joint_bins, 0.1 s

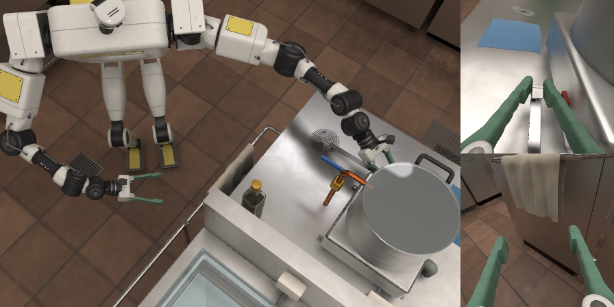R joints 79 23 -69 83 -35 16 -145, 552 93 714, 0 95 -31, 100 1 1, 105. L joints 104 69 -51 46 -32 -18 -100, 735 947 969, 71 52 -48, 60 -80 1, 17. Torso joints 295. Camera 1295 249 2390, -46 8 -88, 13 99 2

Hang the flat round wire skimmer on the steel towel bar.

128 128 128 128 128 128 128 217 130 134 130 139 121 126 130 0 128
